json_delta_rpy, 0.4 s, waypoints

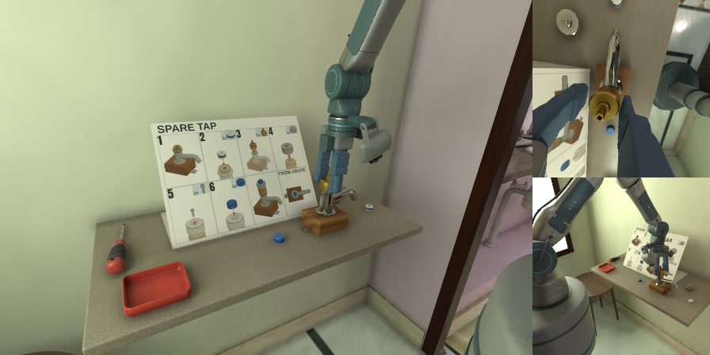R 559 -129 121, 0 0 -100, -99 17 0, 52. Base. Camera 98 324 381, 82 -46 -36, -48 -88 2

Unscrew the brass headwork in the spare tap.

{"arm": {"position": {"x": 12.4, "y": 17.7, "z": -0.1}, "rotation": {"roll": -0.1, "pitch": 0.4, "yaw": -52.1}}, "base": {"forward": 0.0, "left": 0.1, "turn_left": 0.0}}
